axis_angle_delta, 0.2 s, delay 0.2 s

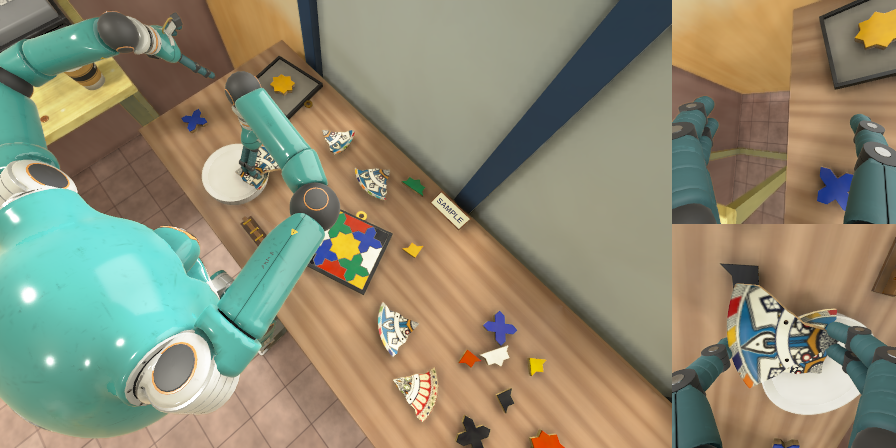R 456 87 896, -12 -5 -99, -99 -12 12, 87, tips 0 -55 146, 12 49 146, -12 50 146. L 542 433 993, 61 24 -76, -13 -91 -40, 126, tips 0 75 145, 12 -74 147, -12 -74 147. Base. Camera 263 -365 1636, 23 23 -94, 66 -75 -3

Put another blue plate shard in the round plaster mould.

right position: -1.3 8.4 -0.2; rotation: 0.16 0.07 0.98 16.9; gripper: 7.3; thumb: 0.0 0.5 0.0; index: 0.0 -0.6 0.0; middle: 0.0 -0.4 0.0
left position: 0.0 0.0 0.0; rotation: -0.52 -0.72 -0.45 0.1
base: 0.0 0.0 0.0
